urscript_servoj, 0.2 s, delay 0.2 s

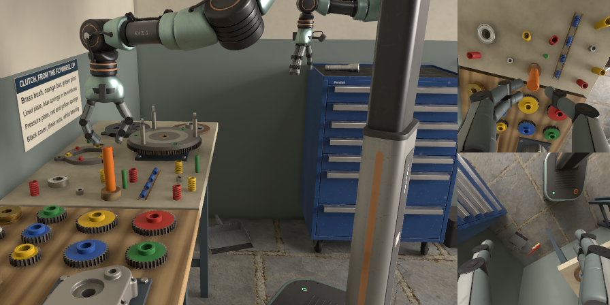R joints -23 51 133 46 -96 -58, 301 -338 227, 0 0 -100, 0 100 0, 126, tips 0 -75 146, 12 74 147, -12 74 147. L joints 1 48 82 47 -84 36, 420 534 155, 3 2 -100, -75 -66 -3, 34, tips 0 26 146, 12 -25 146, -12 -25 147. Torso joints 917. Base. Camera -346 1207 455, 50 -80 -32, -84 -54 1
servoj([-0.3976, 0.8872, 2.3144, 0.7993, -1.6787, -1.0150]) # right
rq_move(0) # right
set_thumb([0.000, -0.075, 0.146]) # right
set_index([0.012, 0.074, 0.147]) # right
set_middle([-0.012, 0.074, 0.147]) # right
servoj([0.0134, 0.8414, 1.4393, 0.8274, -1.4668, 0.6247]) # left
rq_move(186) # left
set_thumb([0.000, 0.026, 0.146]) # left
set_index([0.012, -0.025, 0.146]) # left
set_middle([-0.012, -0.025, 0.147]) # left
set_torso([0.917])
set_base([0.000, 0.000, 0.0000])

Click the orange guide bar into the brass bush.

servoj([-0.3971, 0.8863, 2.3140, 0.7989, -1.6794, -1.0156]) # right
servoj([0.0315, 0.7980, 1.3913, 0.7822, -1.4524, 0.7547]) # left
rq_move(187) # left
set_index([0.012, -0.025, 0.147]) # left
set_base([0.000, 0.000, -0.0002])
